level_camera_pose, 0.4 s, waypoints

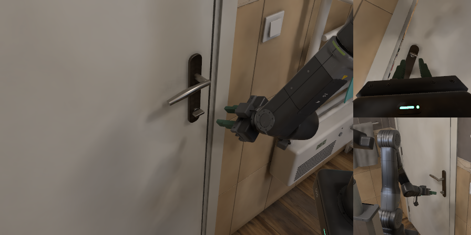R 124 622 741, -58 47 67, -53 41 -75, 34. Camera 1593, -1 64 76, 100 1 0
R531656435442547567447541425034

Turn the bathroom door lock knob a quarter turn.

R528661436444531577468578446031
